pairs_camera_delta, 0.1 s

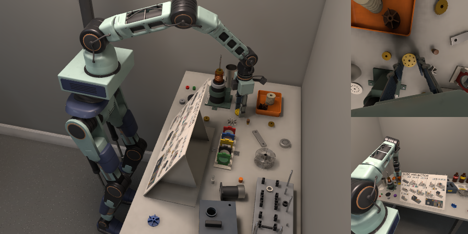R 292 -34 1673, 1 74 67, 18 66 -73, 41. Base. Camera 1109, 0 -75 -66

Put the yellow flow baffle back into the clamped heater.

position x=+0 y=-10 z=-9 rotation rx=+0.1 ry=+0.0 rz=+0.0 grip=-9 | base forward=+0 left=+0 turn_left=+0.0
